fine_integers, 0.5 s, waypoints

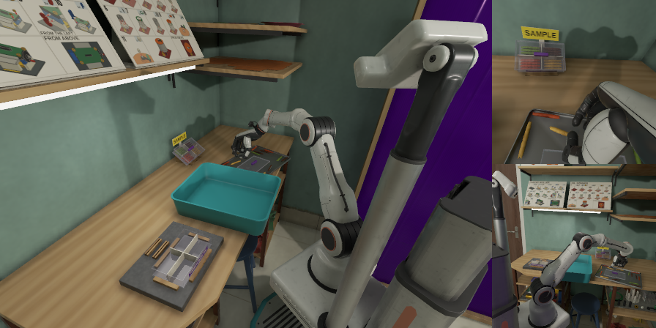R 777 -78 30, -13 38 -92, 99 8 -10, 2, tips 25 49 155, 26 84 157, 9 62 105, -14 57 94, -30 55 85. Base. Camera -177 585 652, 69 -52 -49, -58 -81 4
77697,-7847,3018,-18945,-20198,-2740,247,2485,4909,15463,2554,8401,15715,908,6172,10530,-1370,5716,9406,-2996,5518,8474,0,0,0

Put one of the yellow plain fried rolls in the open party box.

77505,-7749,1638,-18099,-20880,-2524,244,2490,4904,15459,2547,8371,15700,903,6176,10546,-1377,5679,9350,-2964,5508,8480,4,-12,1
